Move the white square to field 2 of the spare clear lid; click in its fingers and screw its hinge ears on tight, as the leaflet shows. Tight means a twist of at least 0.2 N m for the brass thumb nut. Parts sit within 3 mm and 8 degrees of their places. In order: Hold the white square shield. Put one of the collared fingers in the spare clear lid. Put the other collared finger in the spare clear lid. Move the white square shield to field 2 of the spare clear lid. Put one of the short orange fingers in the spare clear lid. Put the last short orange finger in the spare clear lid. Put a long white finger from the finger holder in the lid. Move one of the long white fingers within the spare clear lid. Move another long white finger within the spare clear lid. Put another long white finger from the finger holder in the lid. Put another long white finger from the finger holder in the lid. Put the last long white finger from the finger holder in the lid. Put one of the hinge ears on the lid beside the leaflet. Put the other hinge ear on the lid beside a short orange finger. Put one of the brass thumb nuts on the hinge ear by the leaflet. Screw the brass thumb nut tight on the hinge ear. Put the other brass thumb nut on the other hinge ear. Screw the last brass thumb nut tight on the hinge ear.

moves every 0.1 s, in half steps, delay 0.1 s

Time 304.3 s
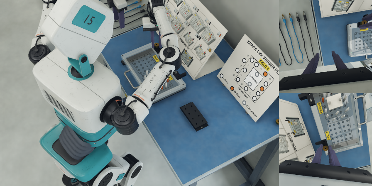C555 R508833557500600500401500517024e520771483 L461822587500600500546500411056e389772576

R500500498500610500500
R500500498500610500500
R500500498500610500500
R500500498500610500500
R500500498500610500500
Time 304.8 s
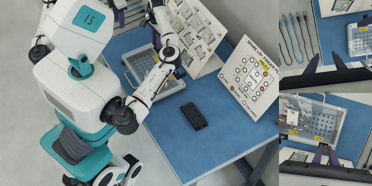C555 R508833557500600500464500593024e520770482 L461822587500600500546500411056e389772576

R500500498500612500500
R500500498500612500500
R500500498500610500500
R500498500500602500500
R500498500500564500500
